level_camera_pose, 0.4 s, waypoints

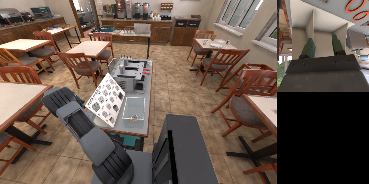R -438 619 514, 51 81 30, -51 1 86, 50. Base. Head -83 43. Camera 1530, 0 68 73, 100 0 0
R391655379551581530449501586050 B500500500 E500500

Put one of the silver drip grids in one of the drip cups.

R388684380558576528457501590030
